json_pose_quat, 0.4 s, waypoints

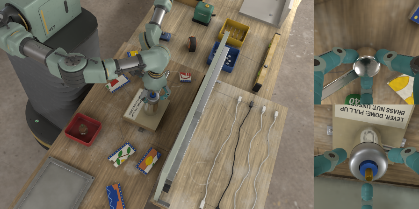R 597 -6 153, -1 0 -100, 17 98 0, 63, tips 0 -38 146, 34 21 146, -34 21 146. L 465 146 21, 0 0 -100, -75 -66 0, 30, tips 0 23 145, 19 -11 145, -21 -12 146. Base. Camera 922 -616 1201, -23 47 -85, 82 56 9
{"right": {"position": [0.597, -0.006, 0.153], "rotation": [0.002, -0.087, -0.996, 0.000], "gripper": 0.063, "thumb": [0.000, -0.038, 0.146], "index": [0.034, 0.021, 0.146], "middle": [-0.034, 0.021, 0.146]}, "left": {"position": [0.465, 0.146, 0.021], "rotation": [0.002, 0.911, -0.412, 0.002], "gripper": 0.030, "thumb": [0.000, 0.023, 0.145], "index": [0.019, -0.011, 0.145], "middle": [-0.021, -0.012, 0.146]}, "base": [0.000, 0.000, 0.000]}

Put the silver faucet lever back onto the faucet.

{"right": {"position": [0.586, -0.035, 0.227], "rotation": [0.002, -0.086, -0.996, -0.001], "gripper": 0.101, "thumb": [0.000, -0.058, 0.147], "index": [0.051, 0.029, 0.147], "middle": [-0.051, 0.030, 0.147]}, "left": {"position": [0.465, 0.146, 0.048], "rotation": [0.003, 0.920, -0.392, 0.001], "gripper": 0.015, "thumb": [0.000, 0.001, 0.134], "index": [-0.007, 0.003, 0.129], "middle": [0.007, 0.005, 0.127]}}
